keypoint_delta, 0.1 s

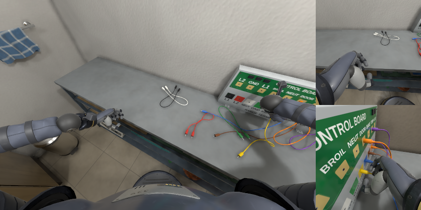R 639 500 349, 29 80 53, 87 1 -49, 17, tips 19 24 107, 17 67 108, 6 44 77, -10 41 68, -22 39 59. L -194 505 279, 57 82 -8, -14 0 -99, 13, tips 17 -27 107, 17 -67 107, 7 -44 74, -10 -40 66, -22 -39 60. Base. Head -2 52. Camera 595, 0 79 62, 100 0 0

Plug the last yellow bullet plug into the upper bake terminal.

R484493479482499503478499516t498502500i500500500m500500499r500500499l500500500 L499500499500499496502499505t500500500i501500500m500500500r500500500l500500499 B500500500
